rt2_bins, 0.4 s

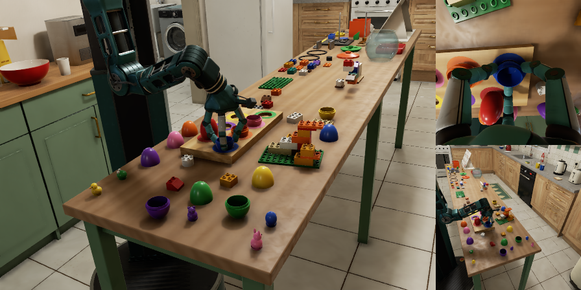R 244 305 46, 0 0 -100, 40 -92 0, 45, tips 0 -30 152, 29 17 152, -26 15 152. Base. Camera 1240 278 487, -91 1 -41, 4 100 -8

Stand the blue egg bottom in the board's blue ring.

0 128 128 128 128 128 128 167 128 118 131 140 135 132 116 135 132 128 128 128
